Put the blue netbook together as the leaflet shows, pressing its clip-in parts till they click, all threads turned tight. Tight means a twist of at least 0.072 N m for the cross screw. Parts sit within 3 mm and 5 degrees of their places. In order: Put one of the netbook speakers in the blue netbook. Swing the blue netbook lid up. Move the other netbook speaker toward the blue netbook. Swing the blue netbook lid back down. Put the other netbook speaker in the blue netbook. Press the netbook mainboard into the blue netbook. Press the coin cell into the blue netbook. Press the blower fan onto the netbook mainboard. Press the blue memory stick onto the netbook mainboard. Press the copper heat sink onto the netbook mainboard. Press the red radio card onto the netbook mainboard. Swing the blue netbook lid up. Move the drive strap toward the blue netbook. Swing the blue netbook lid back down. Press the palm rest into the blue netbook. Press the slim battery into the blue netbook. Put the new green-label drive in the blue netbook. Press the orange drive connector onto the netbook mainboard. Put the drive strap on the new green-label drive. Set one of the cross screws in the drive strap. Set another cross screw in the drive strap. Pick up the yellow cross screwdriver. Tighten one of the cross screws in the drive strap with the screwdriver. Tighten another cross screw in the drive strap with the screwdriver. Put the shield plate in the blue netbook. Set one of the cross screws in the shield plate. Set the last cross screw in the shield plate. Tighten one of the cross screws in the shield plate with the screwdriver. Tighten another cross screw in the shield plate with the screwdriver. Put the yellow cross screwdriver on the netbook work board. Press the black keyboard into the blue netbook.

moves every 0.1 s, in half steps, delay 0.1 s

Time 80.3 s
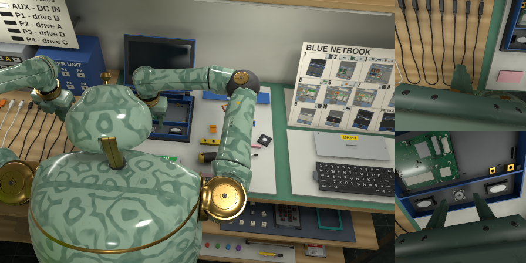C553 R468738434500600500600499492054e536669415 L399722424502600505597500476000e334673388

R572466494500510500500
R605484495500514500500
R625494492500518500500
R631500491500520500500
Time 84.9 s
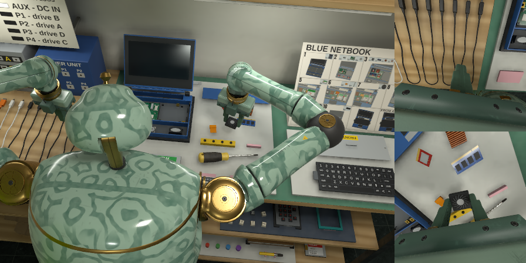C553 R533736436501600500591499458039e585673383 L399722424501600505597500476000e334673388

R375498537501484502500
R375498535501486502500
R375498535501486502500
R375498535503484501500
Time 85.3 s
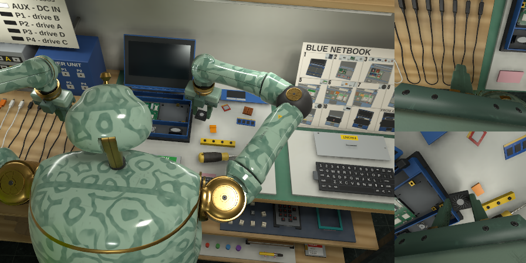C553 R507736444501600499595499468039e567669401 L399722424501600505597500476000e334673388

R375500535503484501500
R373498537501484504500
R375498537501484502500
R375500537503484501500
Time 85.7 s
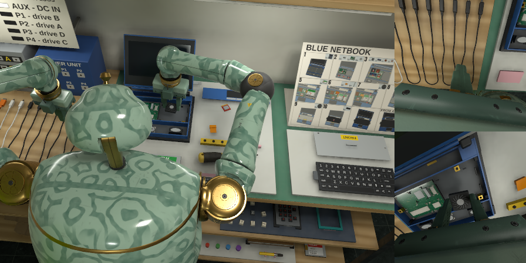C553 R477735452500600499598499480039e538670415 L399722424501600505597500476000e334673388

R377500536503486501500
R381502535503486501500
R398510530503488501500
R427526521503492501500
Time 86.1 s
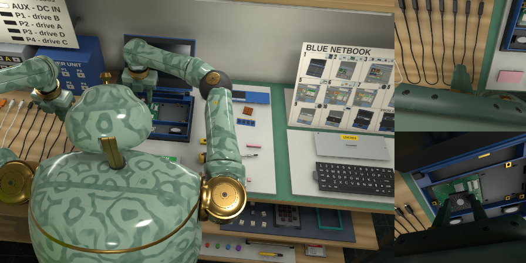C553 R455736459500600498599499490039e517674418 L399722424501600505597500476000e334673388

R460534514503494501500
R485530507
R499520503503500501500
hold
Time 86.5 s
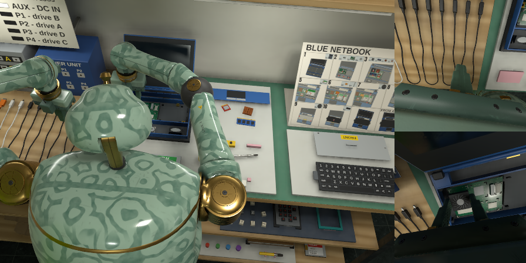C553 R447742461500600499600500493039e504680417 L399722424502600505597500476000e334673388

hold
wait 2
R502502499500498500500
R502504499
R500508500
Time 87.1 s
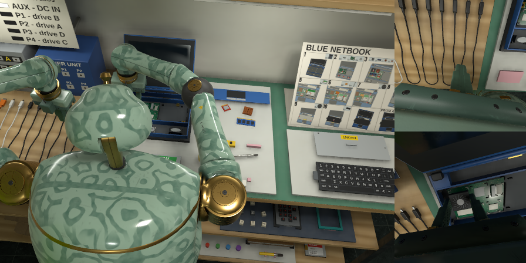C553 R447743461500600500600500494039e505681418 L399722424502600505597500476000e334673388

R500508500
R500510500
R501510497
R499510498
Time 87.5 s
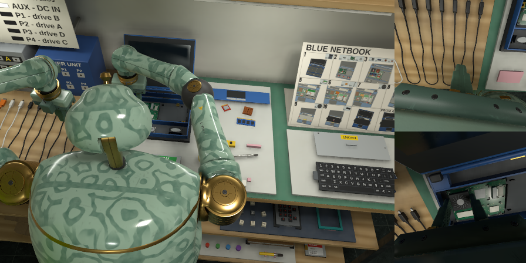C553 R447745461500600500600500494039e505683418 L399722424502600505597500476000e334673388

R502510499
R502512499
R502516499
R502522499
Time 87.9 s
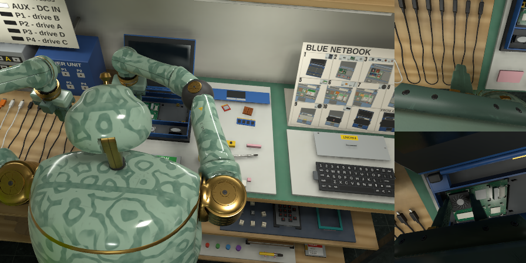C553 R447746461499600500600501494039e505683418 L399721424502600505597500476000e334673388

R502498499500500500500
hold
hold
R502498499
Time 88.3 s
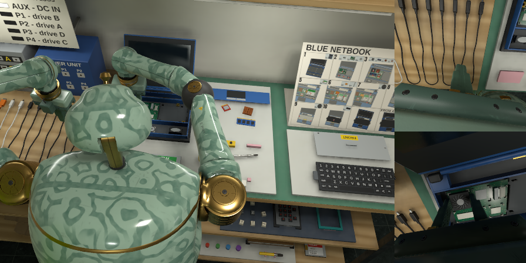C553 R447746461500600500600500493039e505683418 L399722424502600505597500476000e334673388

hold
hold
R502498499500500500510
R502498499500500500507
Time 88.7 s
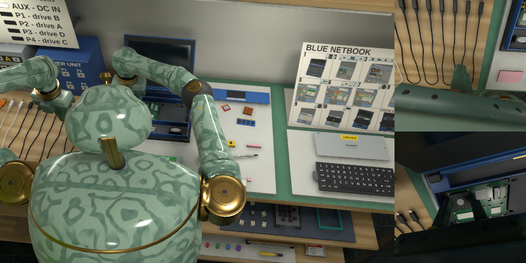C553 R447746461500600500600500493039e505683418 L399722424502600505597500476000e334673388

hold
hold
hold
R499494498
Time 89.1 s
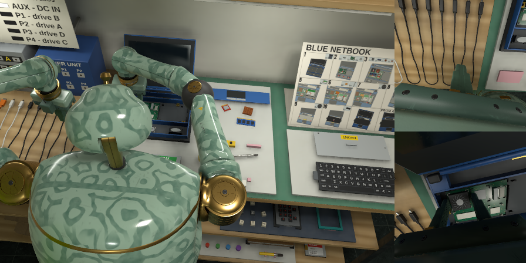C553 R447746461500600500600500493046e505683418 L399722424502600505597500476000e334673388

R501484497
R502466499
R506452498
R522448497
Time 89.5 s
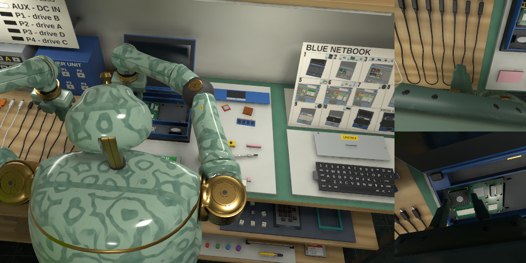C553 R448740461500600500600500493046e506680418 L399722424502600505597500476000e334673388

R548456493
R583474491498502501500
R611488486498504501500
R625496484
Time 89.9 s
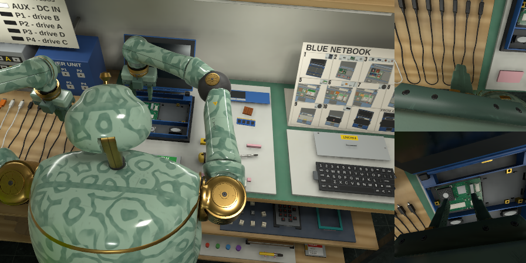C553 R463734460499600500600501492046e523674418 L399722424502600505597500476000e334673388

R629500483499502498500
R631500484499504498500
R631500484
R631500484497502499500
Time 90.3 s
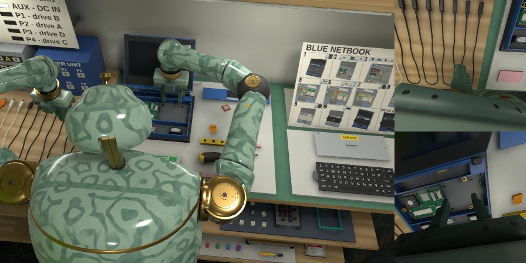C553 R487734457500600501600500490046e543673415 L399722424502600505597500476000e334673388

R629500485497504499500
R631500484
R631502484
R633500484499504498500
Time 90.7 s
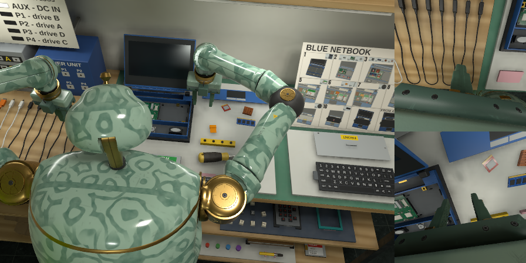C553 R518734453499600500599501488046e569675401 L399722424502600505597500476000e334673388

R631500484
R627502484
R617508487497502499500
R591520489
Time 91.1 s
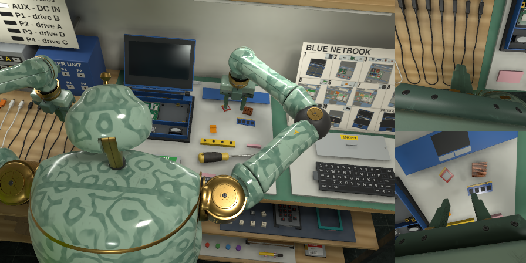C553 R541734451500600500599500487046e580677391 L399722424502600505597500476000e334673388

R558532492499502498500
R528532496
R508522500500502500500
R500510500
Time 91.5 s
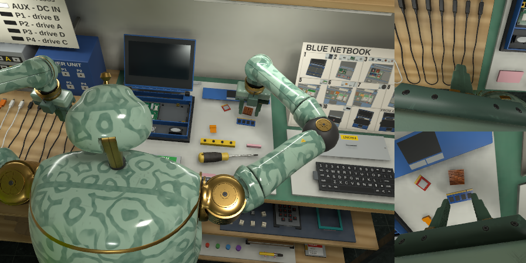C553 R552740449500600500599500485046e585682385 L399722424502600505597500476000e334673388

hold
R499500498
hold
hold
R499502498500500500536
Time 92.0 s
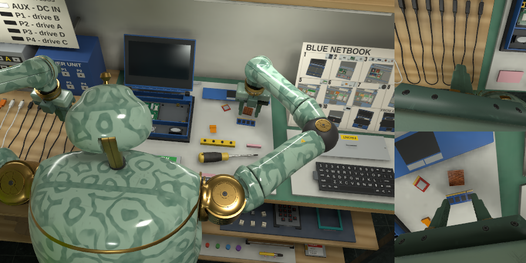C553 R552741449500600500599500485046e585682385 L399722424502600505597500476000e334673388

R499506496
R498512494
R498516492502498499500
R497520490
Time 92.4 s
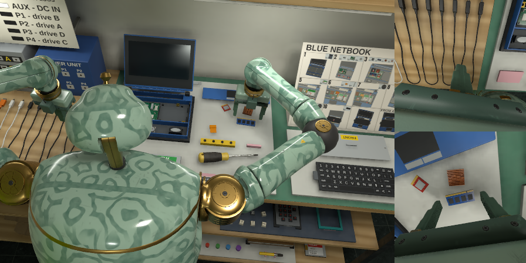C553 R551743449500600500599500485082e585683385 L399722424502600505597500476000e334673388

R497520490
R498520492
R498520494
R499514498
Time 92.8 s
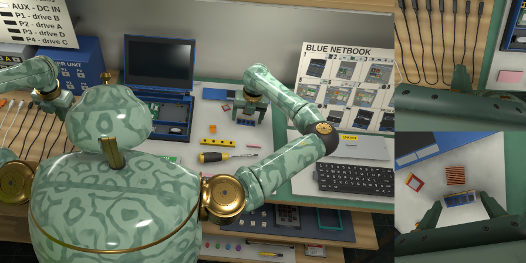C553 R551748447500600500599500486082e586685384 L399722424502600505597500476000e334673388

R499508498
hold
hold
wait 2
R500502500500500500460
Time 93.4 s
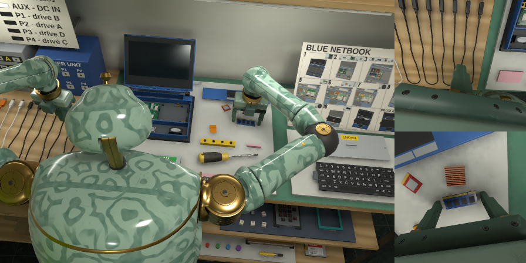C553 R551749447500600500599500486082e586686384 L399722424502600505597500476000e334673388

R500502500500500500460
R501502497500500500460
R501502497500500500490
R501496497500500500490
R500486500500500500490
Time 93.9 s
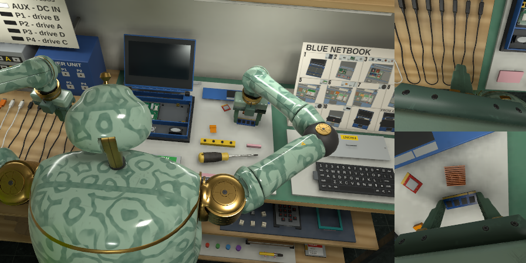C553 R551749447500600500599500486066e586686384 L399722424502600505597500476000e334673388

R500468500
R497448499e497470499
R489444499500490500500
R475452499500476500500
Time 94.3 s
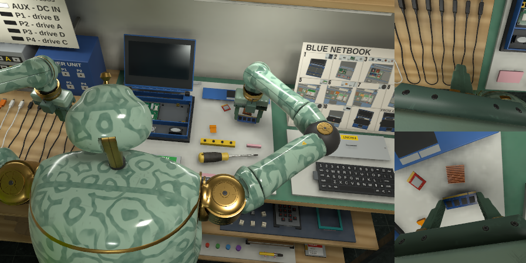C553 R551743447500600501599500486067e586683384 L399722424502600505597500476000e334673388

R456470501500460500500
R440486502500446500500
R429496501499436498500
R425498500499434498500
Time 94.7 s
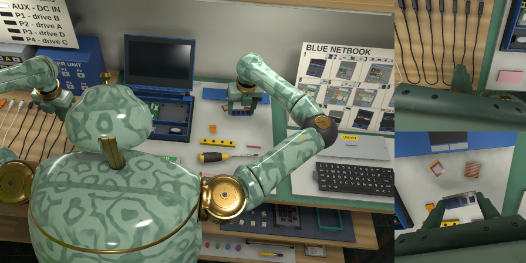C553 R540736447500600501598500519066e582680389 L399722424502600505597500476000e334673388

R425498500500432500500
R425500500501432502500
R425500500501432502500
R425498502500434500500
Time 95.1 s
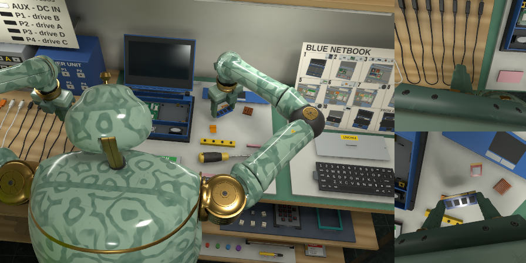C553 R526736448500600500581500559066e577681395 L399722424502600505597500476000e334673388

R427500502500434500500
R425500500500432500500
R425498500500432500500
R427498502500432500500
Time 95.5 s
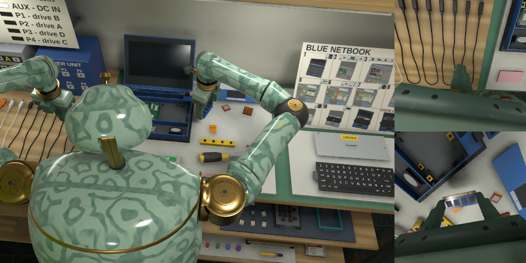C553 R509736448500600500537500593066e565683406 L399722424501600505597500476000e334673388

R425500502500432500500
R425500502502434499500
R425498500503432501500
R427498500501432502500
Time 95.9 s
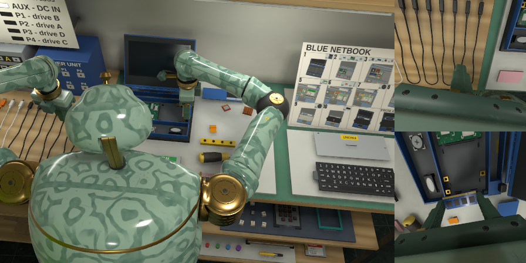C553 R493736449500600500487500599066e553687413 L399722424501600505597500476000e334673388

R427500500500432500500
R425500500502434499500
R425498502503434501500
R427500502500432500500
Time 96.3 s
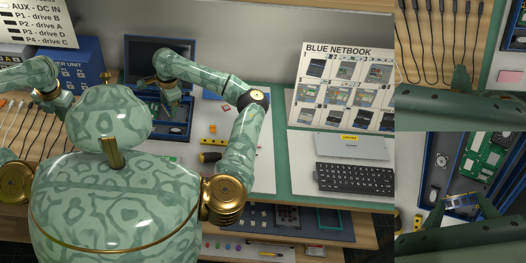C553 R479736449500600500446500584066e543689417 L399722424501600505597500476000e334673388

R427500502500432500500
R427500500503434501500
R427500500503434501500
R429502501503436501500e425526502
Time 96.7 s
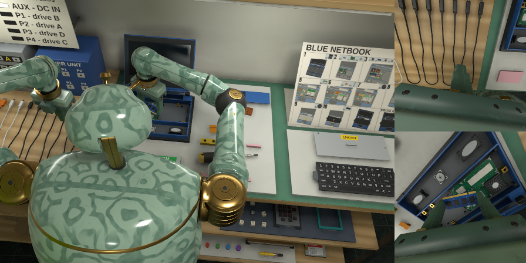C553 R463736449500600499412500548066e528693419 L399722424501600505597500476000e334673388

R442512501502446499500e436532497
R460526500502464499500
R477534501503478501500
R492532500
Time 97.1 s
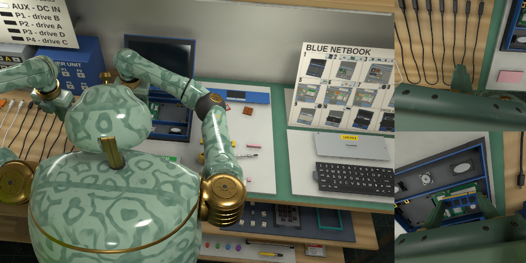C553 R450740450500600500400500509066e514701419 L399722424502600505597500476000e334673388

R500520500
hold
hold
hold
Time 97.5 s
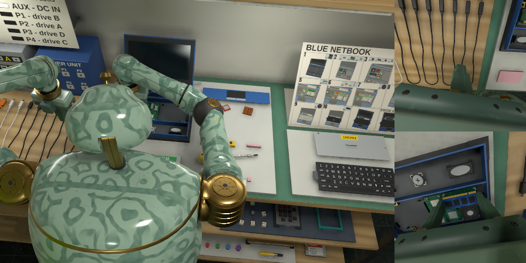C553 R450744450500600500400500507066e514703418 L399722424502600505597500476000e334673388

R499500498
R500502500
R500504500
R500506500
R499508498
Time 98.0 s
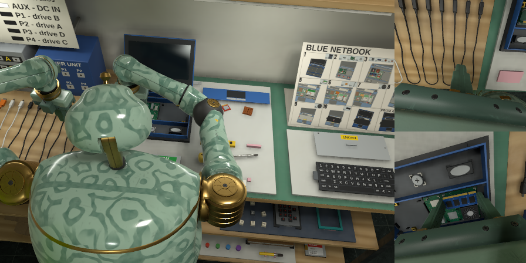C553 R450744450500600500400500507066e514703418 L399722424502600505597500476000e334673388

R499508498
R499508498
R500508500
R502512499
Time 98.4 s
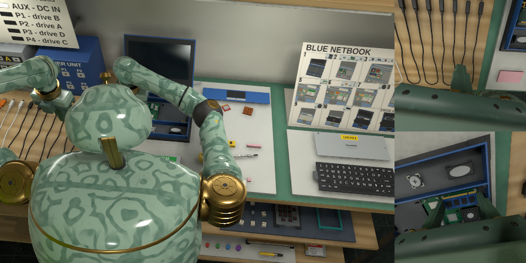C553 R450746450500600500400500507066e513704418 L399722424502600505597500476000e334673388

R502516499
R502518499
R500500500
hold
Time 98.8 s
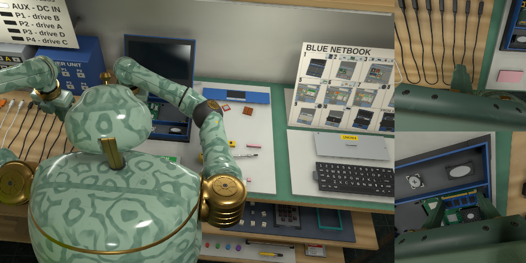C553 R450746450499600501400499507066e513705418 L399721424502600505597500476000e334673388

hold
hold
hold
hold
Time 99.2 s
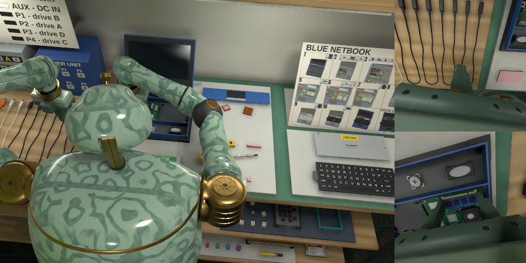C553 R450746450500600500400500507066e513704418 L399722424502600505597500476000e334673388

R500500500500500500510
R500500500500500500506
hold
hold
R499498498
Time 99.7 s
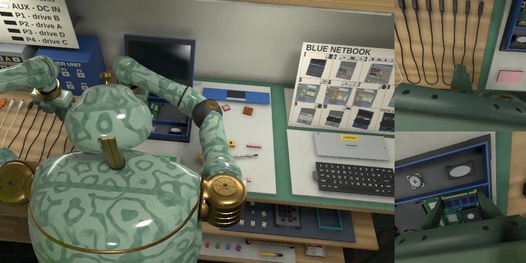C553 R450746450500600499400500507072e513704418 L399722424502600505597500476000e334673388

R501492497
R501486497
R500470500
R502456499
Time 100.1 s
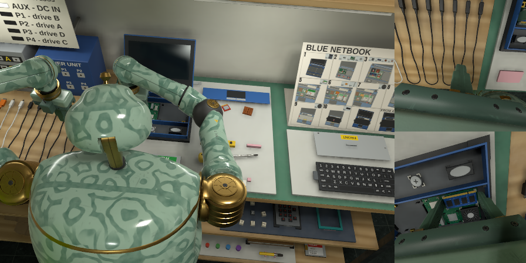C553 R450745450500600499400500507072e513704418 L399722424502600505597500476000e334673388

R515450500500508500500
R536454501500518500500
R569468506500536500500
R599484509500550500500
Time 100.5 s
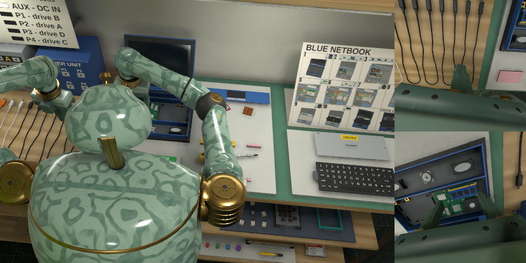C553 R455735450500600500401500516072e521695420 L399722424502600505597500476000e334673388

R618494509500560500500
R625498511500564500500
R625500511498564501500
R625500511498564501500
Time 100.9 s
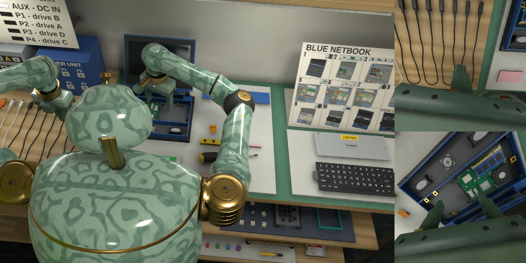C553 R476734452500600501414499552072e539692418 L399722424502600505597500476000e334673388

R627500511497564499500e591492463
R629500510497564499500e584494459
R627498511499564498500e580492454
R627498511500566500500
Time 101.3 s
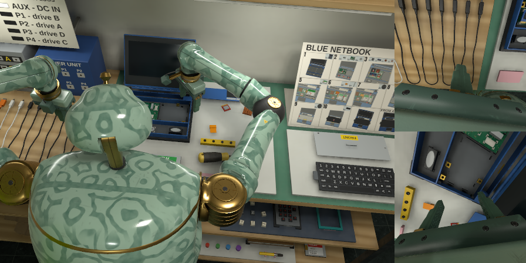C553 R502734455500600500447500585072e558690410 L399722424502600505597500476000e334673388

R624500509500564500500
R625498511500564500500
R623500512499564498500
R616502510499560498500
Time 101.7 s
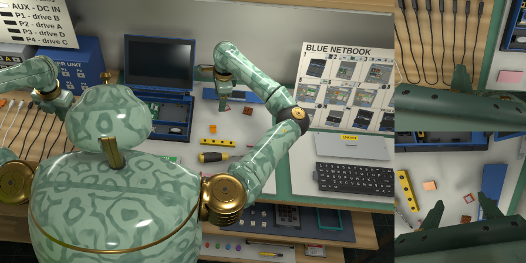C553 R532734458500600501498499600072e575688398 L399722424502600505597500476000e334673388

R594514506500548500500
R566524505500534500500
R535528504499518498500
R513522500
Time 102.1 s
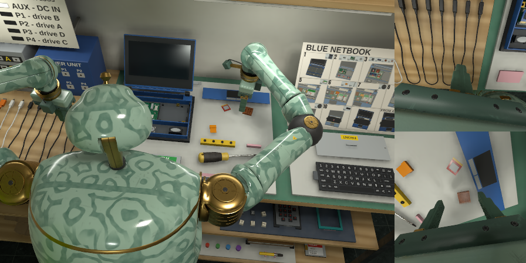C553 R549736459500600500528500596072e579689394 L399721424502600505597500476000e334673388

R502512499
hold
hold
hold
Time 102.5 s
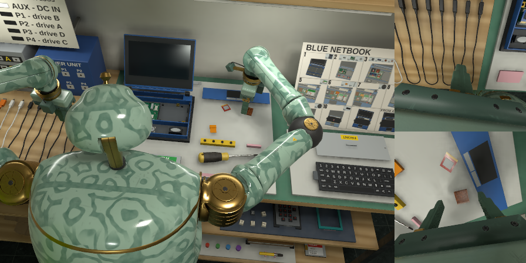C553 R551740460500600500531500595072e579691393 L399722424502600505597500476000e334673388

hold
R501504497500500500474
R504510499
R510518499501498502500
R512524498
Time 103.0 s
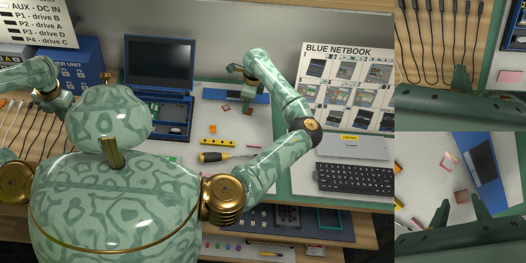C553 R551741460500600500530500595046e580691393 L399722424502600505597500476000e334673388

R510528497
R506528498
R504520499500498500500
R502512499
